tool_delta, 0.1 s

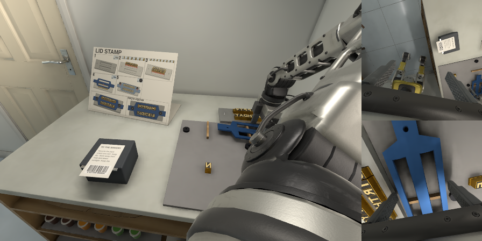R 293 385 482, -8 100 1, -14 0 -99, 110. L -271 5 155, 0 100 0, 58 0 82, 110. Base. Head -55 35. Camera 1280, 0 58 82, 100 0 0

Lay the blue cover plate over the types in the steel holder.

R500500500500500500501 L500500500 B500500500
